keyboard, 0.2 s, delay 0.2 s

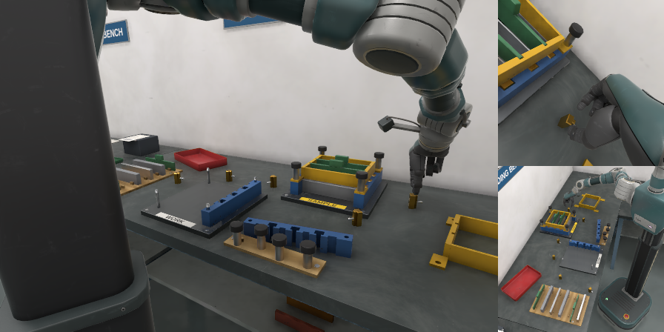R 404 287 694, 1 100 2, 37 -2 93, 16, tips 15 25 124, 15 68 126, 6 44 74, -10 40 66, -21 39 59. Base. Camera 347, -1 30 95, 100 3 0

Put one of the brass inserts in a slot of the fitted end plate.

> f10 x12 thumb 0 2 0 index 1 -4 0
